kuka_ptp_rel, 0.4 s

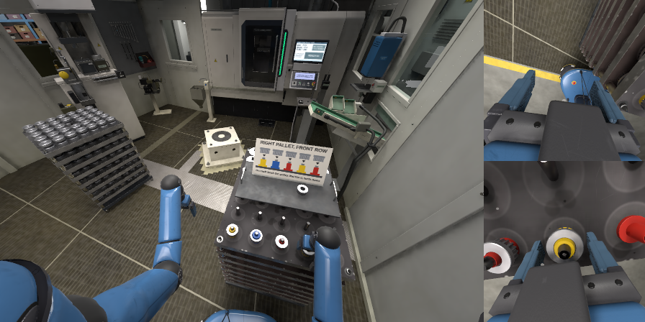R joints 10 -10 120 0 -98 0, 407 -272 135, 20 -3 -98, -17 -99 0, 73. L joints 14 18 96 0 -114 -14, 519 323 178, 0 0 -100, 0 -100 0, 94. Torso joints 782. Base. Camera 114 6 911, 74 5 -67, 7 -100 0

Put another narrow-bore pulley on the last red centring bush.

R: PTP_REL {A1 -0.41, A2 1.98, A3 2.06, A4 -0.28, A5 -3.81, A6 0.31}
L: PTP_REL {A1 -0.02, A2 0.08, A3 -0.18, A4 -0.01, A5 0.07, A6 0.02}
